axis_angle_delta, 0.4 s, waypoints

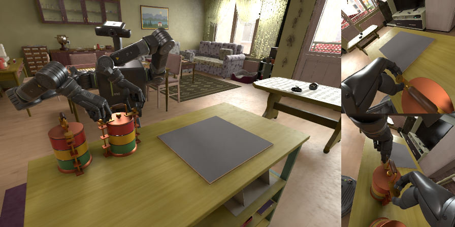R 510 -127 185, -20 6 -98, 29 96 0, 23, tips 15 27 125, 24 65 126, 6 65 126, -10 40 66, -21 39 60. L 449 16 185, 20 -2 -98, -9 -100 0, 22, tips 15 -29 125, 24 -65 126, 6 -66 126, -10 -40 66, -21 -39 59. Base. Camera 1186 -70 508, -85 30 -43, 33 94 1

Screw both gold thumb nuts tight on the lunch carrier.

right position: -0.1 -0.2 0.0; rotation: 0.00 0.00 -1.00 39.1; gripper: 0.4; thumb: 0.2 2.3 -0.8; index: -0.2 -1.2 -0.4; middle: -0.1 -1.2 -0.6; ring: 0.0 0.0 -0.2; little: 0.0 0.0 -0.2
left position: -0.1 0.1 0.0; rotation: -0.01 0.00 -1.00 39.1; gripper: 0.5; thumb: 0.1 -1.7 -0.6; index: -0.1 1.0 -0.3; middle: -0.1 1.0 -0.4; ring: 0.0 0.0 -0.3; little: 0.1 0.0 -0.3
base: 0.0 0.0 0.0
